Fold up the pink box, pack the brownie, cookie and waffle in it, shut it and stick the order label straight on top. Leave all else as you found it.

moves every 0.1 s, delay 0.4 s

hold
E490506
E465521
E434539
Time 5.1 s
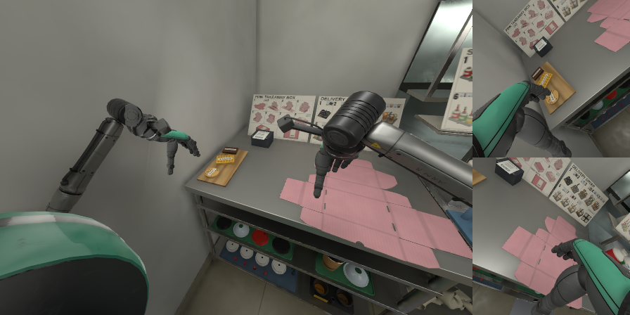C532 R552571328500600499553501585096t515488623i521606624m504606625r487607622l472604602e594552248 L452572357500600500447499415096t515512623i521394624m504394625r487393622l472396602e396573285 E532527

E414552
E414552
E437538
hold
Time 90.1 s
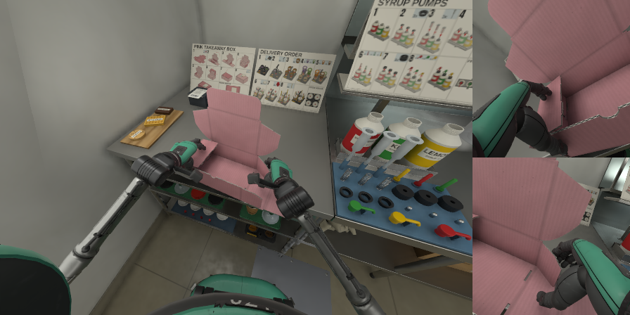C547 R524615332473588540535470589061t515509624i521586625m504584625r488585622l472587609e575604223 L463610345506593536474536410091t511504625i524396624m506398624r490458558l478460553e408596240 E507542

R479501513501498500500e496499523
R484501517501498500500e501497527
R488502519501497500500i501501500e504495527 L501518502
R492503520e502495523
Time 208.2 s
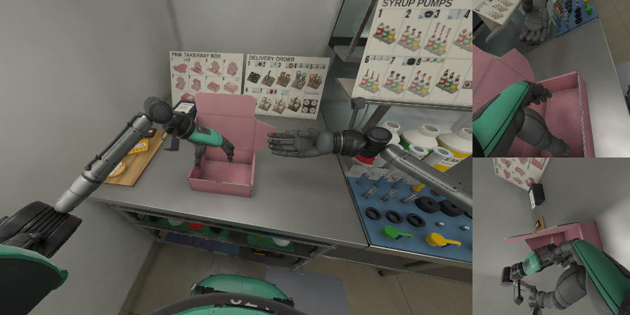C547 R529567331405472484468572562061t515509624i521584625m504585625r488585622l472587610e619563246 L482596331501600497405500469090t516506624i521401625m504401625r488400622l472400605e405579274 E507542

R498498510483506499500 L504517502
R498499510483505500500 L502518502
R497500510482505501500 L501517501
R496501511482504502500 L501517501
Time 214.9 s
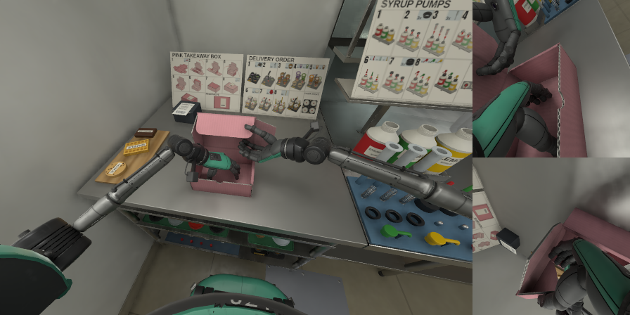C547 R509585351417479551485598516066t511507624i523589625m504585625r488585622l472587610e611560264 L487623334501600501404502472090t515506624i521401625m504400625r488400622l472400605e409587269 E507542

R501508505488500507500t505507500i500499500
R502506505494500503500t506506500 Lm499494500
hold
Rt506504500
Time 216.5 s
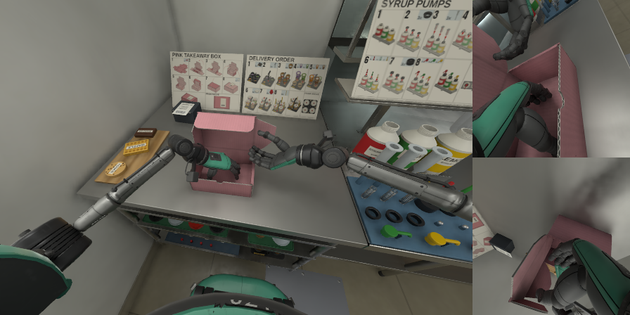C547 R520587345418480553481598509058t518512624i521584626m504585625r488585622l472587610e618558254 L487624334501600501404501472090t515506624i521401625m504400625r488400622l472400605e409587268 E507542

Lm499495502
hold
hold
Lm499495501
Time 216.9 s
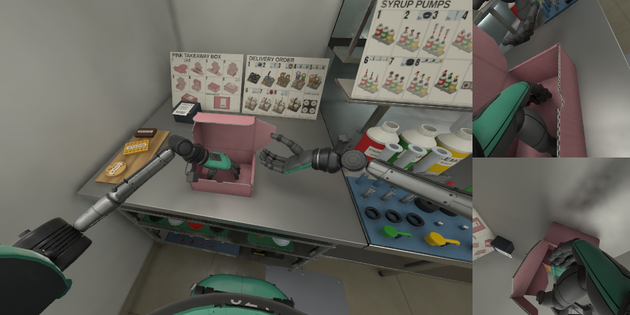C547 R527586342418479553480598508060t515510624i521584626m504585625r488585622l472587610e621558248 L487624334501600501404501472090t515506624i521401625m504400625r488400622l472400605e409587268 E507542

R503504505
R503505506
hold
hold
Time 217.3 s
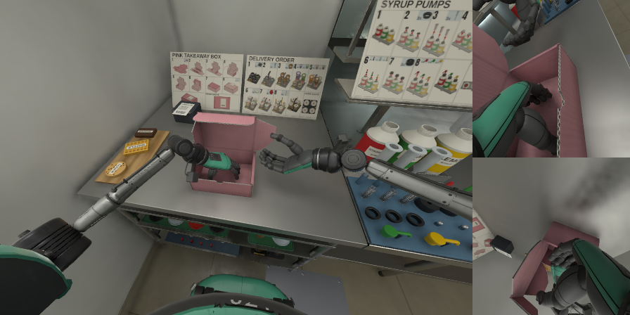C547 R527586342418479553480598507060t515510624i521584626m504585625r488585622l472587610e621558248 L487623334502600501404502472089t515505625i521401625m504401626r488400622l472400605e409587268 E507542

hold
hold
Re497510497 Lt499493501m499495500
Re494520494
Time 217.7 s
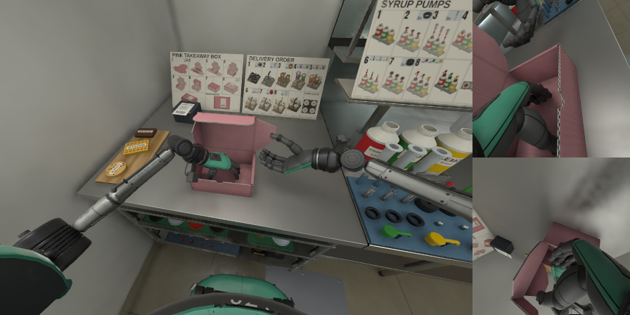C547 R527587342418479553480598507060t515510624i521584626m504585625r488585622l472587610e620558248 L487623334502600501404502472090t515505625i521401625m504401626r488400622l472400605e409587268 E507542

Re492523493
Re490524493
Re488526492 Lt499493501
Re486528492
R502503504e483529492
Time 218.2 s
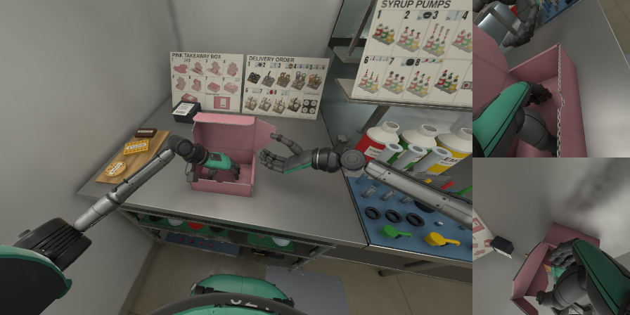C547 R527587342418479553480598507060t515510624i521584626m504585625r488585622l472587610e619562246 L487623334501600501404501472090t515506625i521401625m504401625r488400622l472400605e409587268 E507542

R502502504e479530492 Lm500495501
R502502504500501500500e476530492 Lt499493501
Re472530492
Re468530493
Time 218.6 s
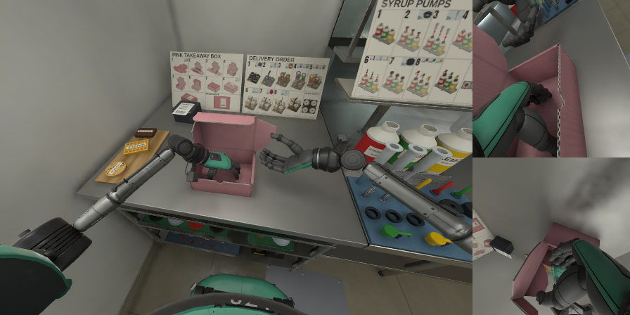C547 R527587342418479553480598507060t515510624i521584626m504585625r488585622l472587610e614573243 L487623334501600501404501472090t515506624i521401625m504401625r488400622l472400605e409587268 E507542

R502502504e468527494
R502503504e479516497
hold
hold
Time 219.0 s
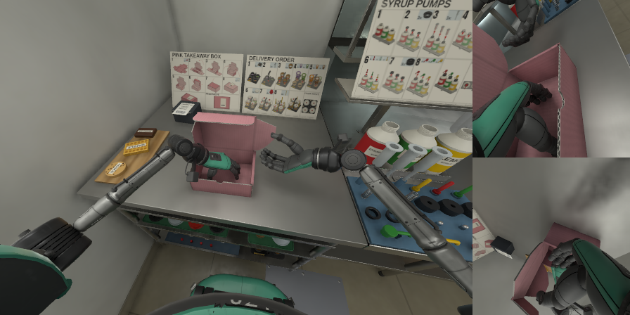C547 R527587342418479553480598507060t515510624i521584626m504585625r488585622l472587610e605586239 L487624334501600501404501472090t515506624i521401625m504400625r488400622l472400605e409587268 E507542

hold
R504502503506498496500t500505500i500496500m500495500r500495500l500496500
R508501503512496492500
R509501503514496490500i500495500m500495500r500495500
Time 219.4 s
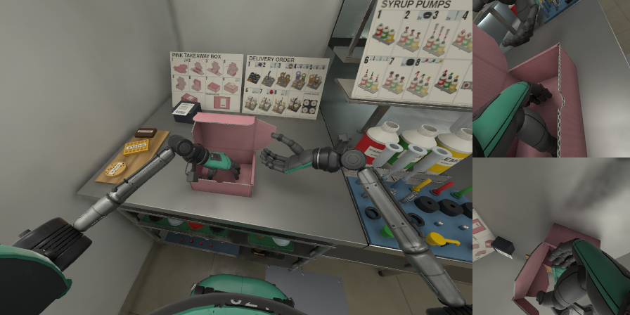C547 R527587343418479553480598507060t515509624i521584626m504585625r488585622l472587610e596593237 L487624334501600501404501472090t515506624i521401625m504400625r488400622l472400605e409587268 E507542

R509501503514496490500t500499500i500499500m500499500r500496500l500497499
R508501503515496490500t500509499i500495499m500497499l500497500 Lt499492501
R508501503515496490500t499501500i500497500m500497500l500500499
R508502503514496490500t500505500i500496500m500497500l500499500 Lm499496502
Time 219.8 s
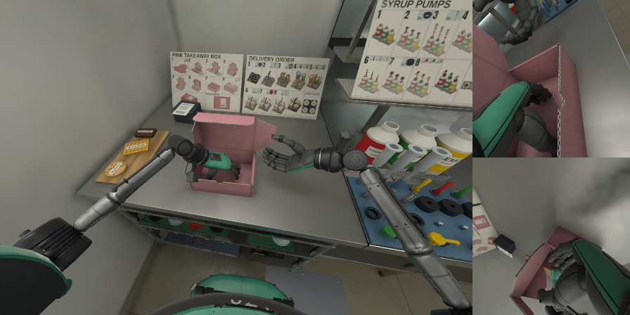C547 R529587342414480548487598518052t516513625i521581626m504580626r488580622l473583610e597593237 L487624334501600501404501472090t515506624i521401625m504400625r488400622l472400605e409587268 E507542

R508503503514496490500t500499500i500500501m500499500
R507504503514496490500i500501500
R508504503514496490500
R508503503515496490500
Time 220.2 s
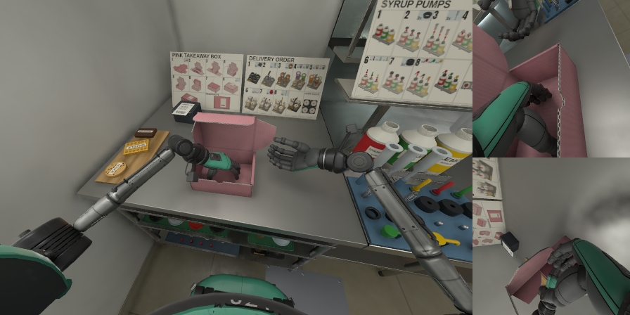C547 R532586342409484538500592539045t515517624i521576625m504577625r488577622l473581609e599592235 L487624334501600501404501472090t515506624i521401625m504400625r488400622l472400605e409587268 E507542

R508503503515496490500
R507504503514496490500
R507504503514496490500
R507504503514496490500 Lt498492502m499496501
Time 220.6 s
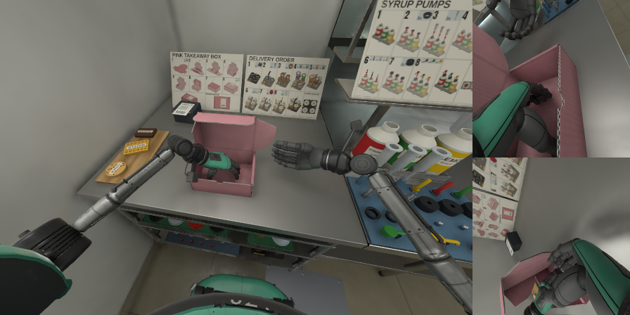C547 R534587342405491529511580559045t515517624i521577626m504576625r488577622l473579609e601590234 L487624334502600501404502472090t515506624i521401625m504401626r488400622l472400605e409587268 E507542

R508504503514495490500
R508503503514495490500
R507503504514496490500
R507503503515496490500 Lm499495500
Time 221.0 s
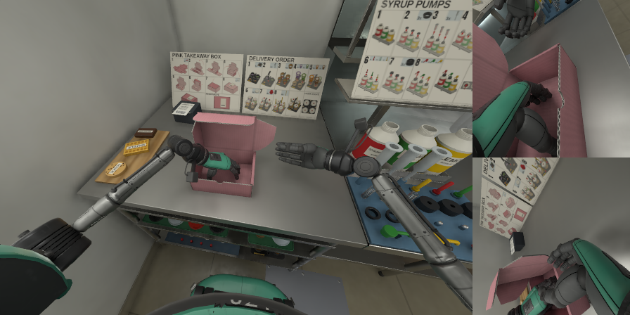C547 R536588341402500522518563576045t515517624i521577625m504577625r488577622l473579609e603590232 L487624334502600501404502472090t515506624i521401625m504401626r488400622l472400605e409587268 E507542

R508503503515496490500
R508504503514496490500
R507504503514496490500 Lt499492501
R506504504514496490500
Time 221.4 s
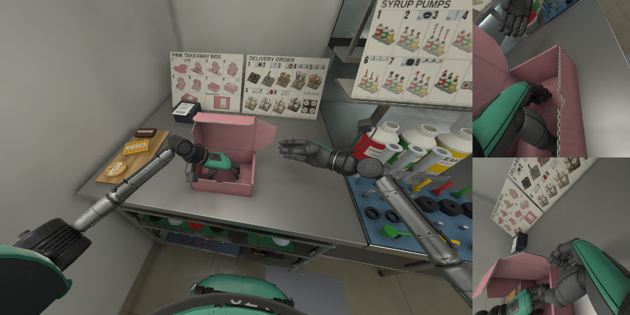C547 R539588341402512517520541589045t515517624i521577625m504577625r488577622l473579609e604589231 L487623334502600501404502472090t515506625i521401625m504401626r488400622l472400605e409587268 E507542

R506504508512495490500
R505506517509495489500
R504508527505496488500 Lt499493501
R503511539501496487500
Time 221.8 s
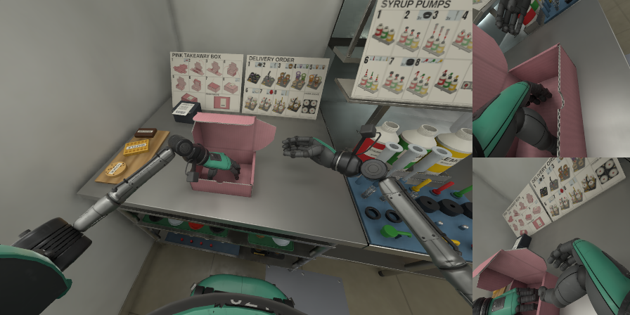C547 R541589341404523514519517597045t515517624i521577625m504577625r488577622l473579609e604589230 L487624334501600501404501472090t515506625i521401625m504400625r488400622l472400605e409587268 E507542

R500513546498496487500
R493513546496496490500
R485512541496497493500
R473510528497498498500
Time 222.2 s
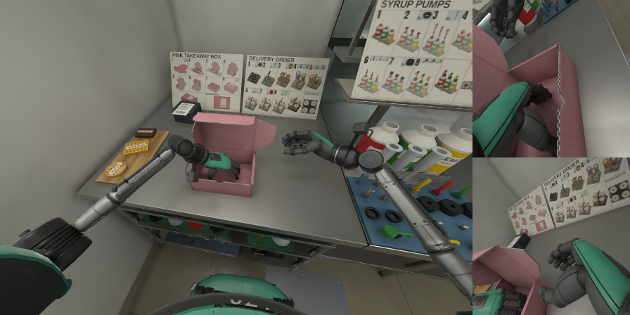C547 R543592348408538511513503599045t515517624i521577625m504576625r488577622l473579609e603588236 L487624334501600501404501472090t515506624i521401625m504400625r488400622l472400605e409587269 E507542

R467508513498499503500 Lm500496502
R477505496
R490501483501502501500
R494499478501503499500
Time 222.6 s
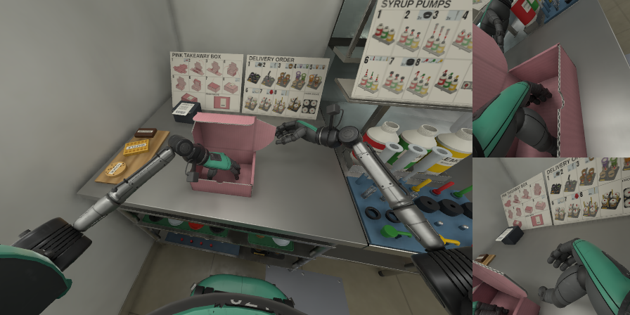C547 R538596365413550503507506600045t515517624i521577625m504577625r488577622l473579609e596585256 L487624334501600501404501472090t515506624i521401625m504400625r488400622l472400605e409587268 E507542

R491498479501504498500 Lm499496501
R485496484501504496500t501498500
R480494489501503495500t501496501
R479490495500502494500t502494501
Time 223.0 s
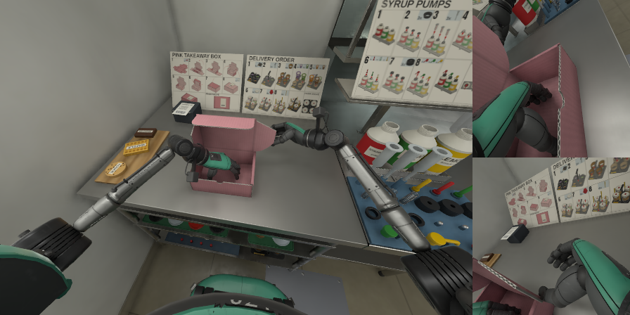C547 R529597361412548504508506600044t514518624i521577625m504577625r488577622l473579609e593587256 L487624334501600501404502472090t515506624i521401625m504401625r488400622l472400605e409587268 E507542

R479487501500502493500
R482483506499501493500t505493501 Lt499492501m499495501
R486482509499500494500
R492488507499500496500t506496501
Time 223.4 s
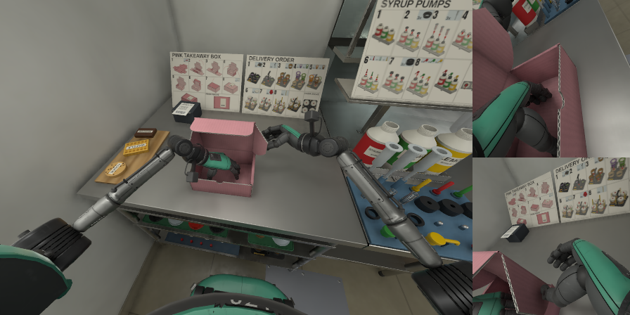C547 R522593354416553510513503599041t512521624i521577625m504577625r488577622l473579609e595589250 L487624334501600501404502472090t515506624i521401625m504401625r488400622l472400605e409587268 E507542

Rt505499500 Lt499492502
R501502504t504501500
Rt504502500
R500501505t501503500i500497500m500498500r500497500l500497500
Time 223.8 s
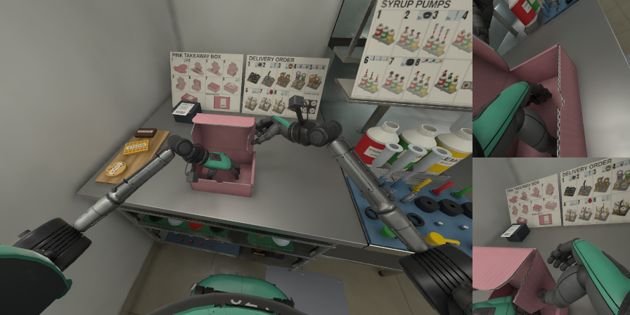C547 R516586355422561511515501599049t514513625i521577625m504577625r488577622l473579609e592587257 L487624334501600501404502472090t515506624i521401625m504400625r488400622l472400605e409587268 E507542

R492494509497496503500t500506500i500495500m500495500r500495500l500495500
R485489512495493505500t500506500i500495500r500495500l500495500
R488492510496495504500t501506500i500495500m500495500r500494500l500495500
Rt502500500i500495500m500495500r500494500l500495500 Lt499493501
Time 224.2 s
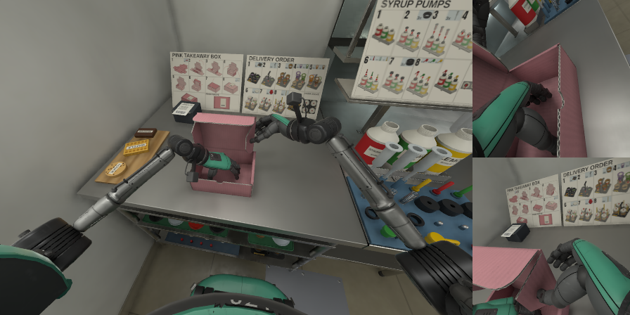C547 R515586355422562510515502599049t516513625i521577625m504576625r488577622l473579609e591587258 L487624334501600501404502472090t515506625i521401625m504401625r488400622l472400605e409587268 E507542

Ri500495500m500495500r500494500l500495500
Ri500495500m500495500r500494500l500495500
Ri500495500m500495500r500494500l500495500
Ri500494500m500495500r500494500l500495500
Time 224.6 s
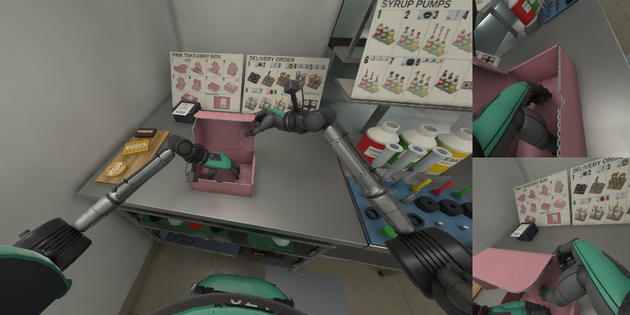C547 R510581357419558502507507599038t513518625i521570625m504570625r488570622l472573609e588585263 L487624334501600501404502472090t515506625i521401625m504401625r488400622l472400605e409587268 E507542

Ri500499500m500495500r500494500l500495500
Rm500495500r500499499l500495500 Lt499494501
Rt502506500i500498500m500500499r500498499l500495500
Rt502516498i500492498m500499499r500498499
